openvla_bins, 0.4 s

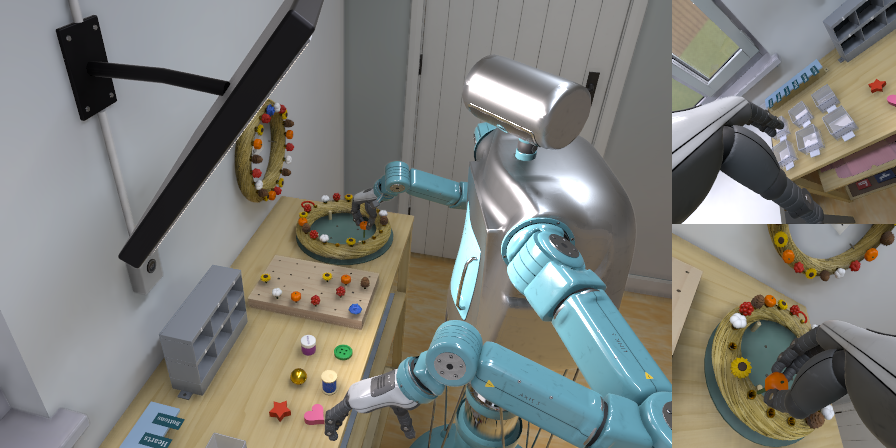R 85 -2 1678, 0 83 56, -66 -41 62, 20, tips 15 29 124, 23 64 125, 6 65 126. L 56 320 873, 1 83 56, 100 4 -6, 96, tips 15 12 123, 21 -106 124, 4 -106 125. Base. Camera 1026, -1 -83 -56

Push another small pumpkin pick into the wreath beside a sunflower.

127 134 130 128 128 128 12 128 128 128 128 128 128 128 128 128 128 128 128 128 128 128 255 128 128 128 128 128 128 128 128 128 128 128 128
